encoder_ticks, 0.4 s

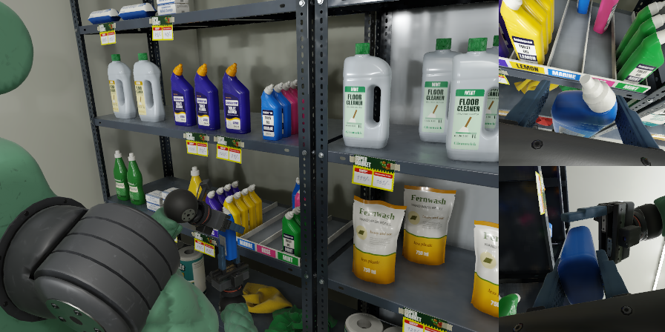R joints 24 13 -44 78 25 93 25, 716 -46 65, 0 0 100, -90 45 0, 36. L joints 24 6 -35 123 -1 -88 23, 729 -49 128, 78 -23 -59, -29 -96 0, 77. Torso joints 694. Base. Camera -236 -583 642, 86 41 -29, 41 -91 -6
2319,2195,1549,2939,2334,3101,2337,36,2323,2112,1649,3449,2036,1042,2305,77,694,0,0,2048

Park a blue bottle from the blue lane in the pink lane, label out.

2265,2130,1670,2941,2229,3069,1962,27,2328,2123,1656,3454,2087,1052,2276,77,694,0,0,2048
